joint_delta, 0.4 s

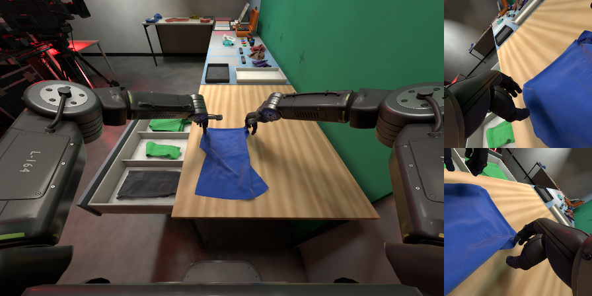R joints 104 30 -124 82 79 -34 44, 647 -131 224, 1 0 -100, 94 33 0, 33, tips 13 16 104, 17 62 105, 4 62 105, -11 62 102, -23 64 92. L joints 101 19 -120 79 66 -51 77, 652 76 224, 1 0 -100, -100 -3 -1, 33, tips 13 -16 104, 18 -62 105, 3 -62 105, -11 -63 102, -23 -64 92. Torso joints 633. Base. Head 0 48. Camera 134 0 671, 67 0 -74, 0 -100 0

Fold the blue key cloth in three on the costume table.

R537626507762289384757501t500499500i500500500m500500500r500500500l500500500 L545574486715426458604499t500500500i500500500l500501500 B500500500
